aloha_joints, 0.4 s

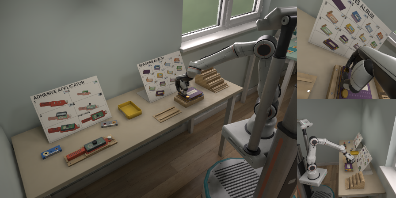R joints -40 7 117 -52 38 59, 532 316 57, -1 0 -100, 100 4 -1, 8, tips 24 43 155, 26 83 157, 9 61 105, -14 57 93, -30 55 84. Torso joints 378. Base. Camera -726 951 924, 80 -24 -54, -32 -95 -4
[-0.701, 0.124, 2.034, -0.907, 0.670, 1.038, 0.06, 0.024, 0.043, 0.155, 0.026, 0.083, 0.157, 0.009, 0.061, 0.105, -0.014, 0.057, 0.093, -0.030, 0.055, 0.084, 0.378, 0.000, 0.000, 0.000]

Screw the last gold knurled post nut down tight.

[-0.821, 0.310, 1.792, -1.096, 1.306, 1.485, 0.00, 0.025, 0.048, 0.153, 0.026, 0.079, 0.155, 0.009, 0.061, 0.097, -0.014, 0.058, 0.086, -0.029, 0.056, 0.079, 0.378, 0.000, 0.000, 0.000]
